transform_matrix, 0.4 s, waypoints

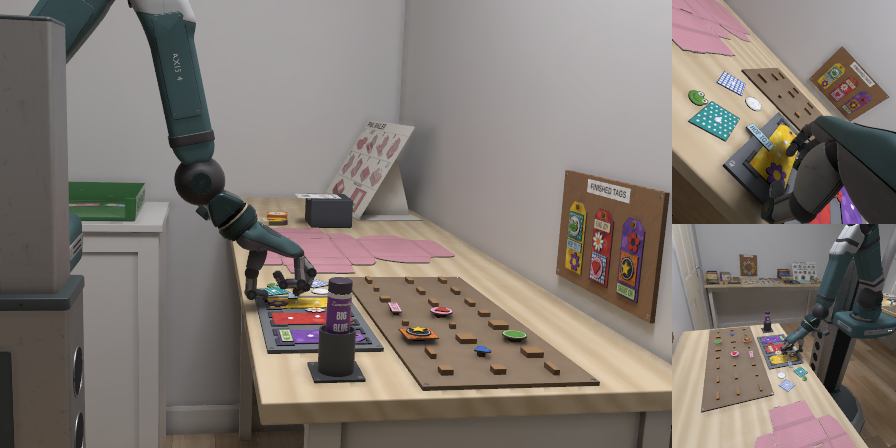R 106 -415 9, 0 -9 -100, 8 -99 9, 24, tips 16 20 107, 17 74 108, 6 44 74. Base. Camera -1075 -300 343, 97 -17 -17, -16 -99 4
matrix: 0.997 0.082 0.002 0.106 0.081 -0.992 -0.093 -0.415 -0.006 0.093 -0.996 0.009; gripper: 0.024; thumb: 0.016 0.020 0.107; index: 0.017 0.074 0.108; middle: 0.006 0.044 0.074
base: 0.000 0.000 0.000

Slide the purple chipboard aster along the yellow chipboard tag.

matrix: 0.997 0.081 0.000 0.106 0.080 -0.992 -0.093 -0.420 -0.007 0.093 -0.996 0.001; thumb: 0.016 0.021 0.106
